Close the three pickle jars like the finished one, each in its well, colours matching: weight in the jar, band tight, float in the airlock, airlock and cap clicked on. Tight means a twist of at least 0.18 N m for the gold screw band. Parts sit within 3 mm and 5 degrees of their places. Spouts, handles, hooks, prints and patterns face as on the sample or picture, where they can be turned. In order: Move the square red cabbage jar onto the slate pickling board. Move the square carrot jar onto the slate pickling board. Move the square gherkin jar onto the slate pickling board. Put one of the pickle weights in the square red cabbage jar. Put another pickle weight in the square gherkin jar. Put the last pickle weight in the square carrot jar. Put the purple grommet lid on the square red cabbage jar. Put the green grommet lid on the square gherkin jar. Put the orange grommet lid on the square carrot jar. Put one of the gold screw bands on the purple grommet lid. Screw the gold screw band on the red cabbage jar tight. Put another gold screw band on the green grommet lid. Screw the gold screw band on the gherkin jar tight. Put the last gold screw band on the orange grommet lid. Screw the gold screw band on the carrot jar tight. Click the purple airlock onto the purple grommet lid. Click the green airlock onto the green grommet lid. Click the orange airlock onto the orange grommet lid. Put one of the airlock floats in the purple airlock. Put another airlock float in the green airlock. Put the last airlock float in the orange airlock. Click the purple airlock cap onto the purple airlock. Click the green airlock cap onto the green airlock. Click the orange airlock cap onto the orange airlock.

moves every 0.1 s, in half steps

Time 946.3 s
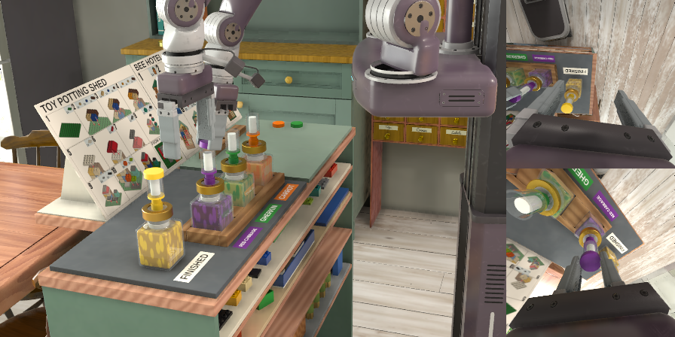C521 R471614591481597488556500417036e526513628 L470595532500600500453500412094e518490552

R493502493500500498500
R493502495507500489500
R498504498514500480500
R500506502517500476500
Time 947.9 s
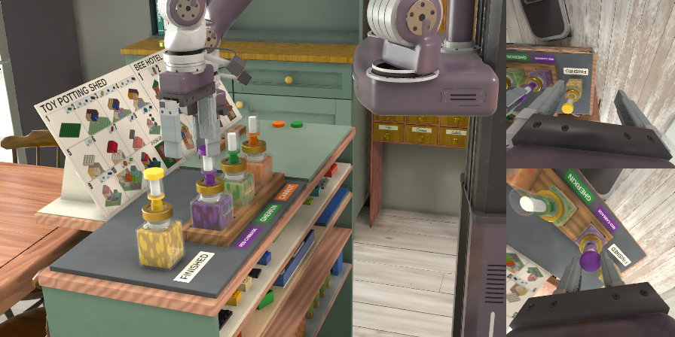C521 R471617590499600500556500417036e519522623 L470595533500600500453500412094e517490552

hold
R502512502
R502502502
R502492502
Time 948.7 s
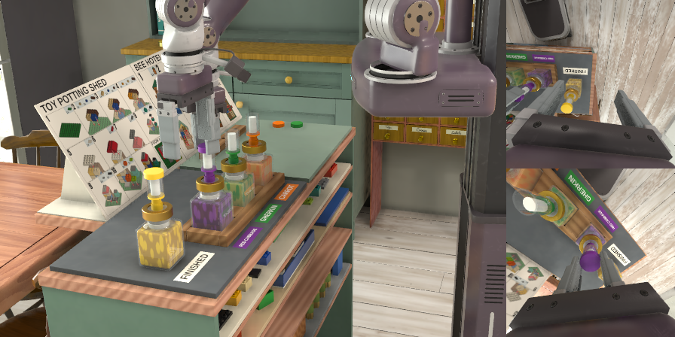C521 R471615590500600500557500418036e520521623 L470595532500600500453500412094e518490552

hold
hold
R500500500
R500506500
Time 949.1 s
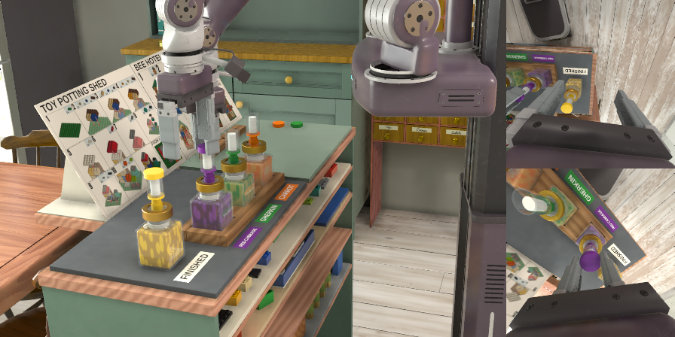C521 R470616590500600500556500417036e520521623 L470596532500600500453500412094e518490552

R502508500
R502504500500500500520
R502504502
hold
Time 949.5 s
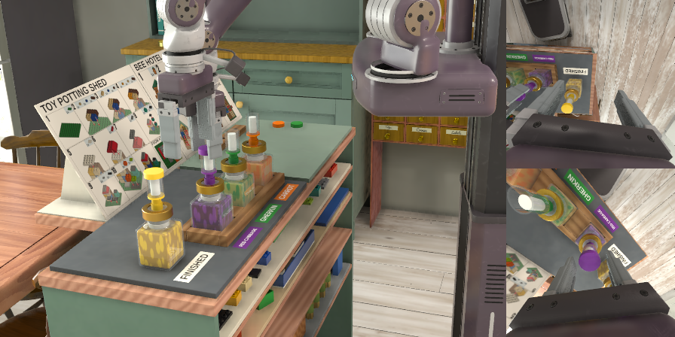C521 R470617590500600500556500417056e519523623 L470595532500600500453500412094e518490552

hold
R504496501
R504482501
R505466509
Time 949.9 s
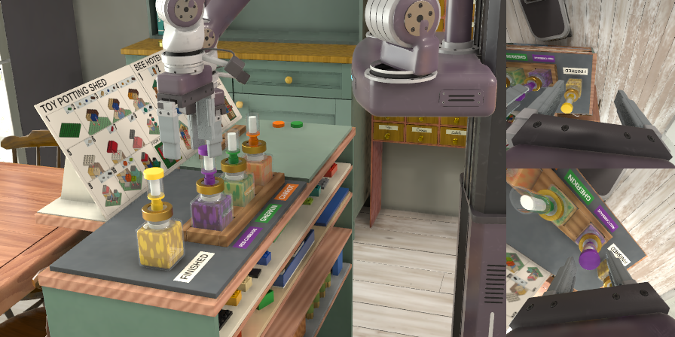C521 R470616590500600500556500417056e519522623 L470596532500600500453500412094e518490552

R513462541500506500500
R525468575500512500500
R533480601500516500500
R534492611500516500500
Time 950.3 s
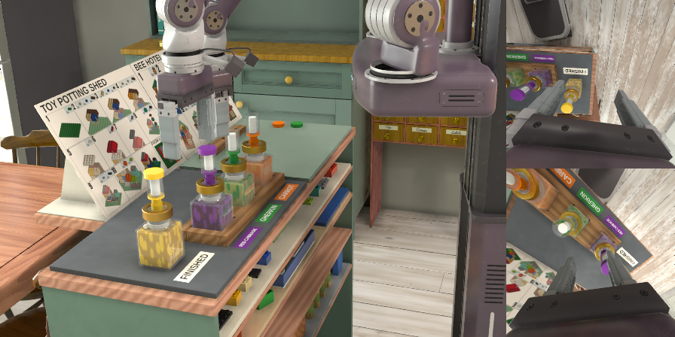C521 R474610603500600500551500414056e523510631 L470596532500600500453500412094e518490552

R536498614500516500500
R536500614502516500500
R536500612502516500500
R536500614502516498500
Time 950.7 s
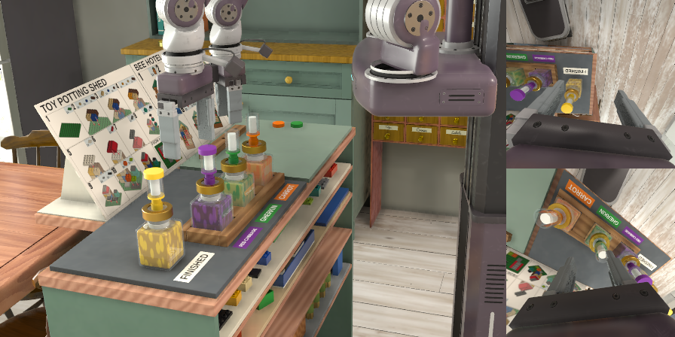C521 R481610626499600500541500409056e526502643 L470596532500600500453500412094e518490552

R537500616500516498500
R535500617502516500500
R537502616502516500500
R536502612502516500500
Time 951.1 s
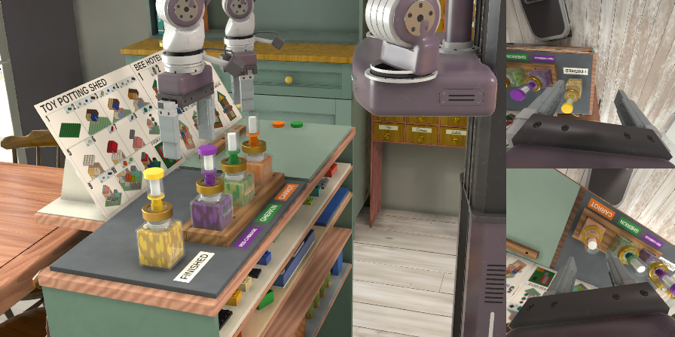C521 R489611652500600499528499404056e529497656 L470595532500600500453500412094e518490552

R534508613502516500500
R534516613502516500500
R534524611502516500500
R534532611502516500500
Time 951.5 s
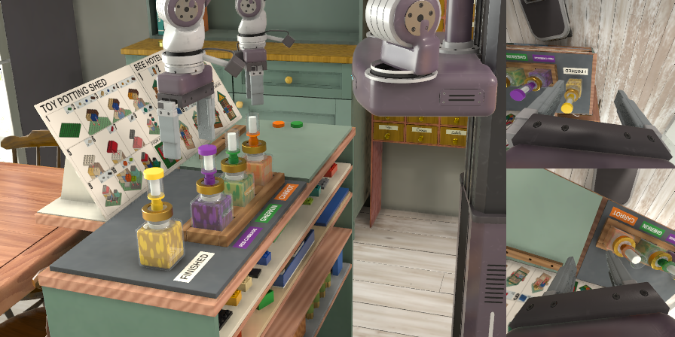C521 R496614674500600499517499402056e531496668 L470595532500600500453500412094e518490552

R536538608502516500500
R534540609502516500500
R536540608502516500500
R533538607502516500500
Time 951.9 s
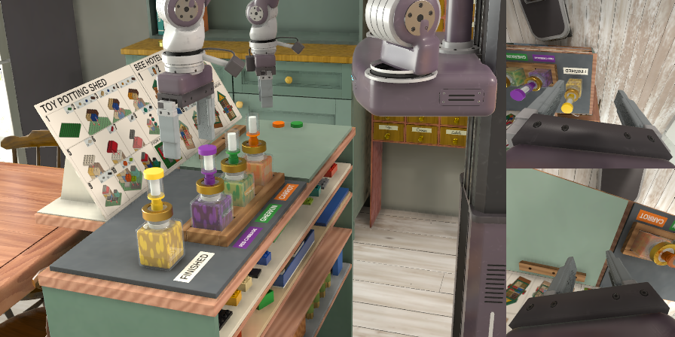C521 R502622694500600499508499400056e530502683 L470595533500600500453500412094e518490552

R534540609502516500500
R533540607502516500500
R533540607502516500500
R533540607502516500500
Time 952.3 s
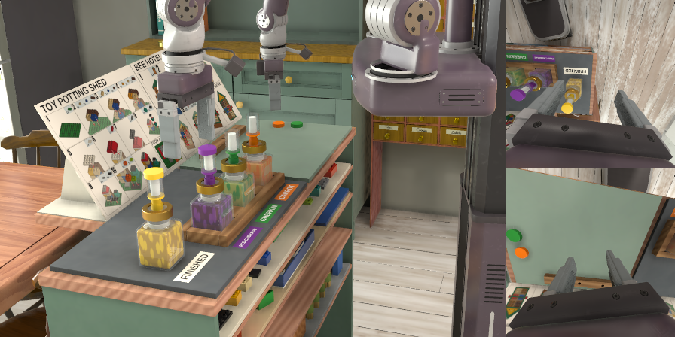C521 R509630715500600499496499400056e532510698 L470595533500600500453500412094e518490552

R534540609504516500500
R534540609504516500500
R533540607502516500500
R533540607502516502500
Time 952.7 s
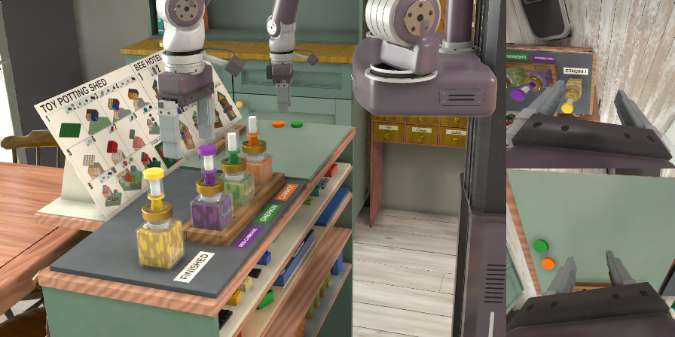C521 R516640740500600499484499401056e536520713 L470595533500600500453500412094e518490552

R533540607502516502500
R533540605502516500500
R531540603502516500500
R530542599504516500500
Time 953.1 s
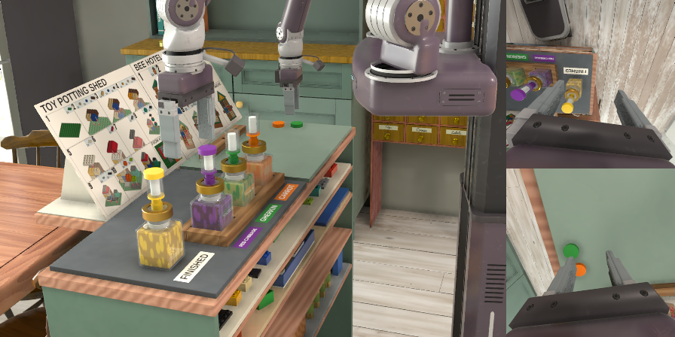C521 R523648761500600498473498404056e542533725 L470595533500600500453500412094e518490552

R525540573504516500500
R518536548502516500500
R509522523502510500500
R503508508
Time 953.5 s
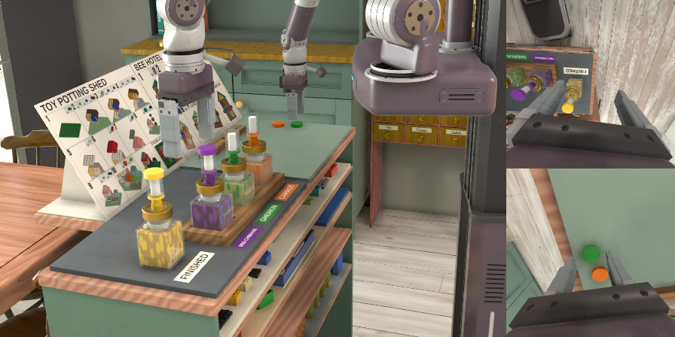C521 R525654770500600499464499407056e545543731 L470595533500600500453500412094e518490552

hold
hold
hold
hold
R502498498
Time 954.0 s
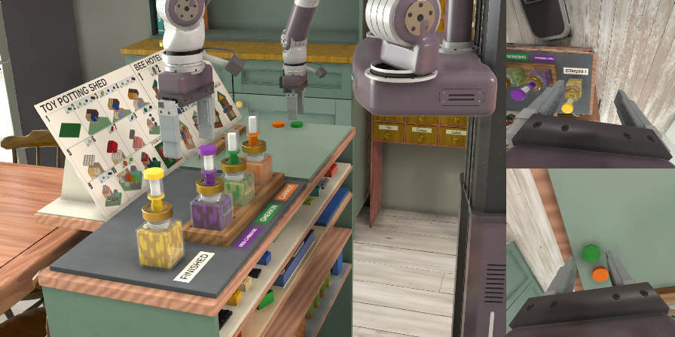C521 R525654770500600500464500407056e545544730 L470595533500600500453500412094e518490552

R501498496
hold
hold
hold
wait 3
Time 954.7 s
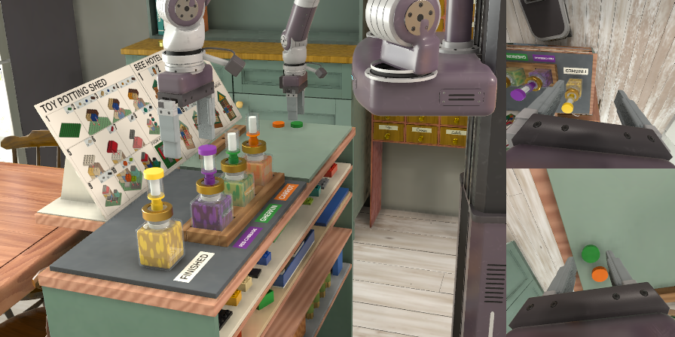C521 R525654770500600500464500407056e545543730 L470595533500600500453500412094e518490552

R502512498
R502528498
R504534498
R502526498
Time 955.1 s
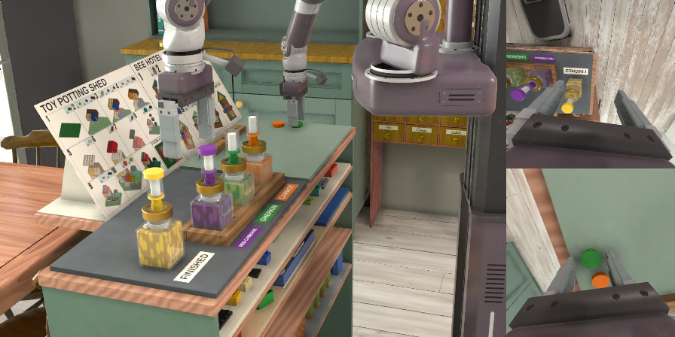C521 R526659770500600500464500407056e545548731 L470595533500600500453500412094e518490552

R502516498
R502508498
hold
hold
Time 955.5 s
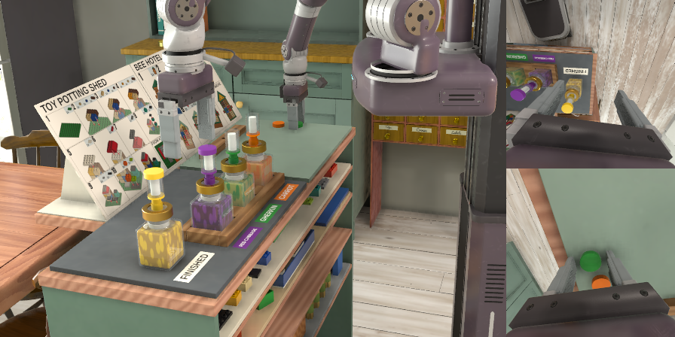C521 R525662770500600500464500407056e545550731 L470595533500600500453500412094e518490552

R502498500500500500468
hold
hold
R502498498
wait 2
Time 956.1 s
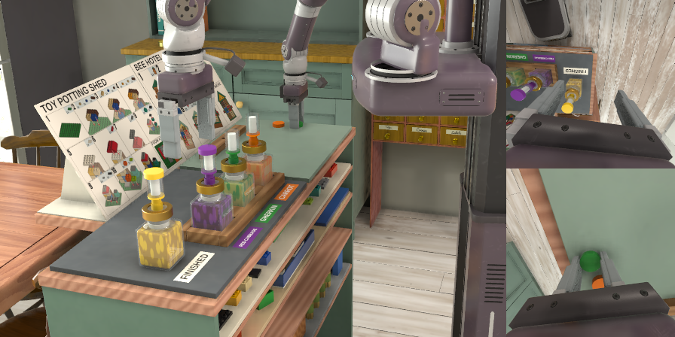C521 R526662770500600500464500407036e545550731 L470595533500600500453500412094e518490552

R502480498
R501460494
R492444467502494502500
R484440435502488502500
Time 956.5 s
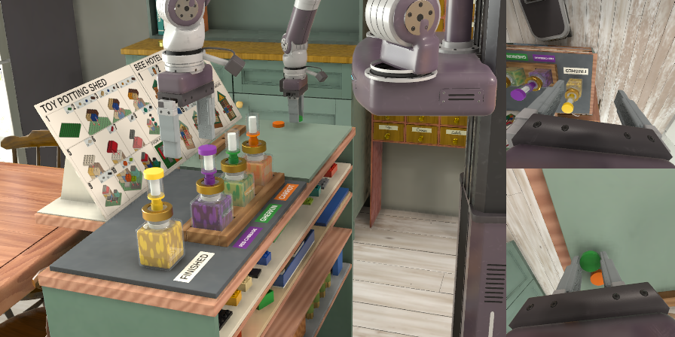C521 R525655768499600501466501406036e544542729 L470595533500600500453500412094e518490552

R477444412502486502500
R474452402502486502500
R473456397502486502500
R475458398502484502500
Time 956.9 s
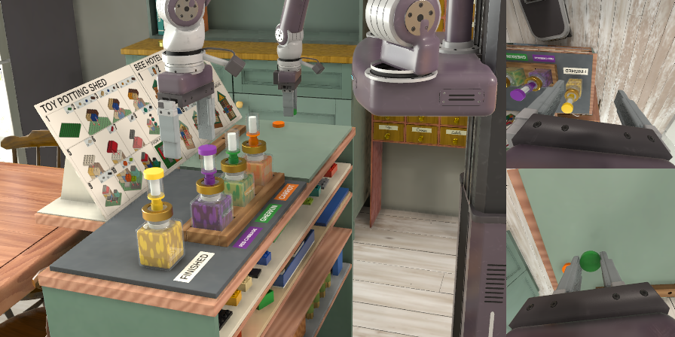C521 R519645749498600504475503403036e539526719 L470595533500600500453500412094e518490552

R475458398500484504500
R473458398500486504500
R473456397500486504500
R473456397500484504500
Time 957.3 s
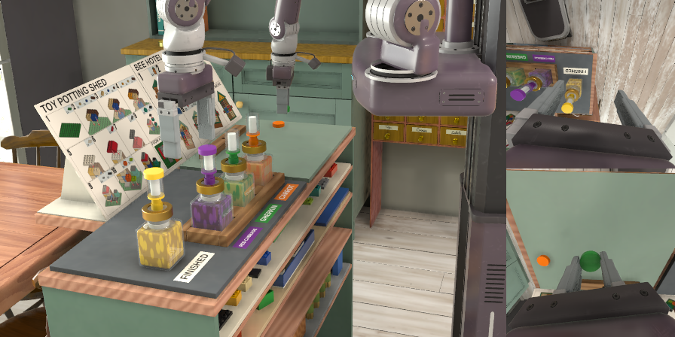C521 R513636728495600506486505401036e535515706 L470595533500600500453500412094e518490552

R473458398500484504500
R471458399499484504500
R471458399499484504500
R471458399499486504500
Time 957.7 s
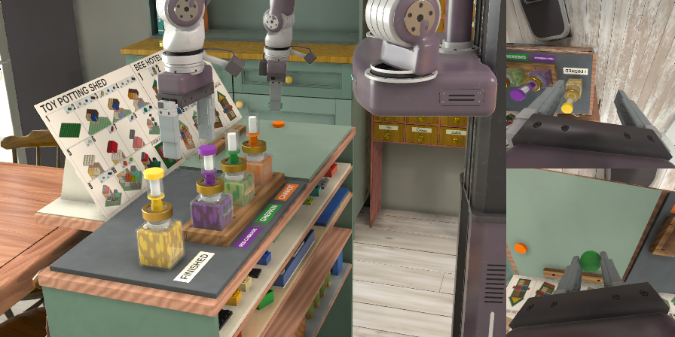C521 R507628707492600506497505400036e533505691 L470595533500600500453500412094e518490552

R471458397499486504500
R471458395497484506500
R473458397497484506500e512470430
R473458397497484504500e516474434
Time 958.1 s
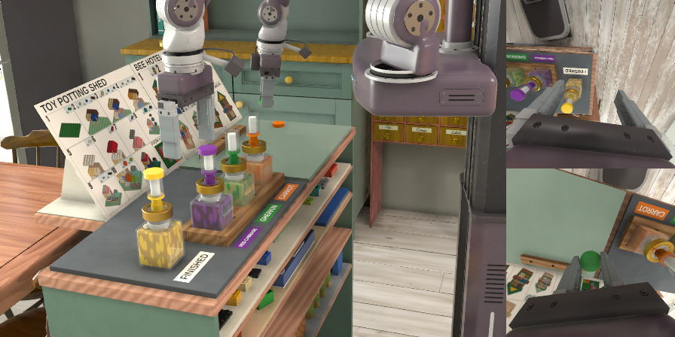C521 R501619686487599504507505400036e534498676 L470596533500600500453500412094e518490552

R471458397497484504500
R471460395495484505500
R471466393495484505500
R470474391495486505500
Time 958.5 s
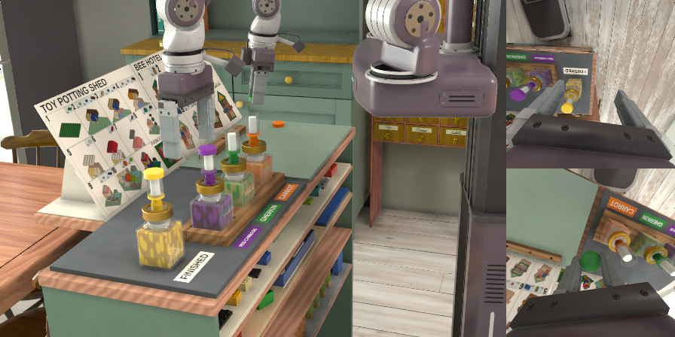C521 R495612665484599501518504402036e537493664 L470595532500600500453500412094e518490552

R470482389495484505500
R472492389494484503500
R470496389492484503500
R470496391492484503500
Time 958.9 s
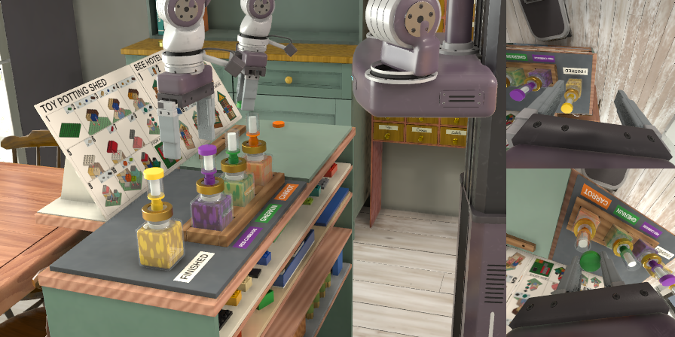C521 R488609642482598497528502404036e535494653 L470595532500600500453500412094e518490552

R473498393495484505500
R475502398495484505500
R481510424497486504500
R488516451497486504500
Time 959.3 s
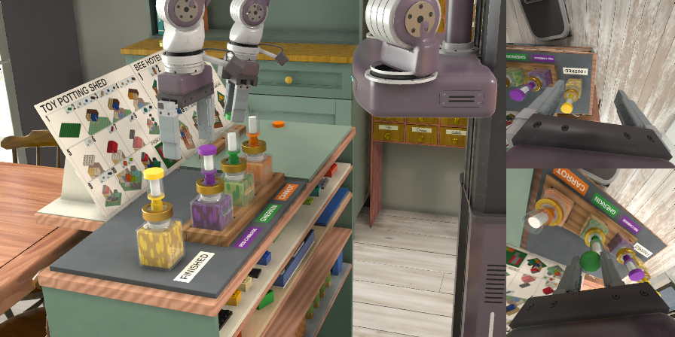C521 R483610622480598492538501408036e533498643 L470596532500600500453500412094e518490552

R495512476
hold
hold
hold
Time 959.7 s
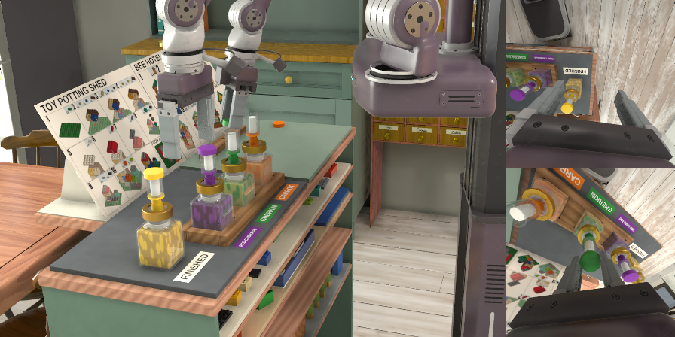C521 R482612619479597491542500409036e532500642 L470595532500600500453500412094e518490552

hold
hold
hold
R502500504
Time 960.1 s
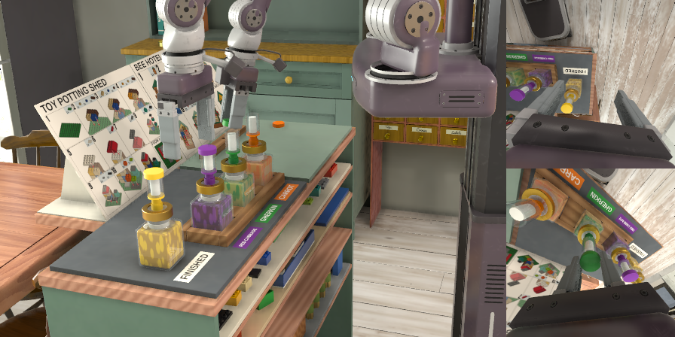C521 R482612619479597491542500409036e532500642 L470596532500600500453500412094e518490552

hold
hold
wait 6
R506502503
R509508505
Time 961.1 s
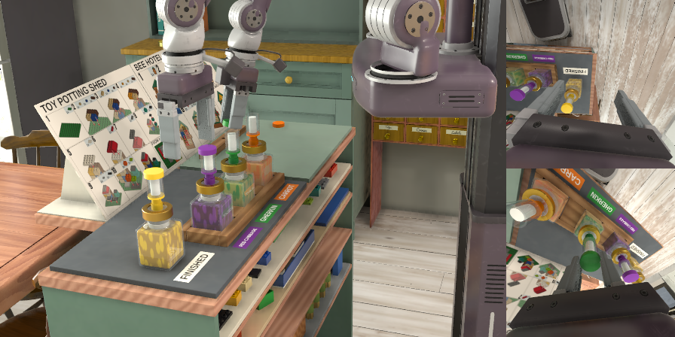C521 R482612619479597491542500409036e531500642 L470596532500600500453500412094e518490552

R509510505
R502508504
R496504499
R492500497500500500500
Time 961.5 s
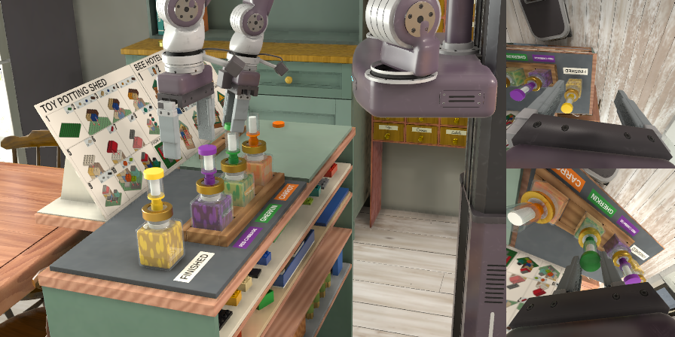C521 R482614620480597491542500409036e531501641 L470595532500600500453500412094e518490552

R494500497505500489500
R498504500511500476500
R500506500513500472500
R502506502513500474500
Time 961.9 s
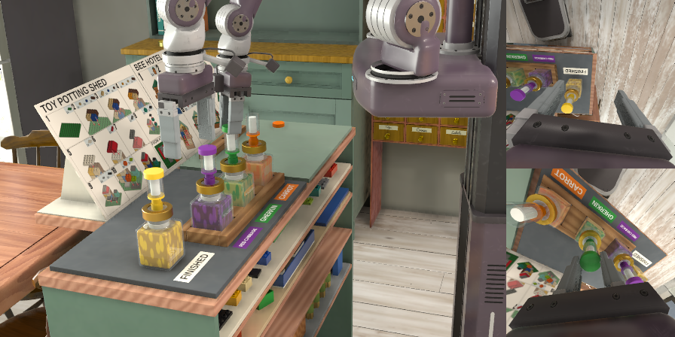C521 R481615619493600497542500409036e526505639 L470595532500600500453500412094e518490552

R504506503508500485500
R506504503
R506502503
hold
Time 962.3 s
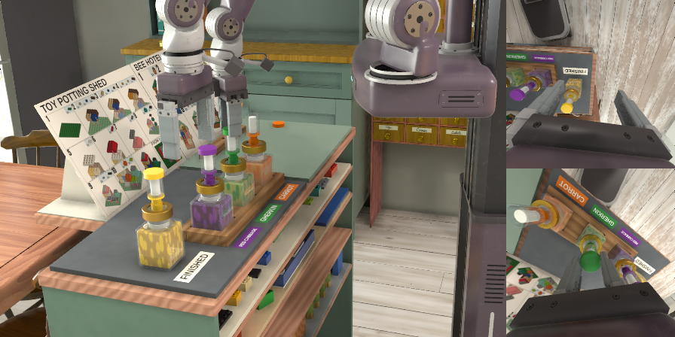C521 R482616619500600500542500409036e524507638 L470596532500600500453500412094e518490552

hold
hold
R502508502
R502514502
R502520502
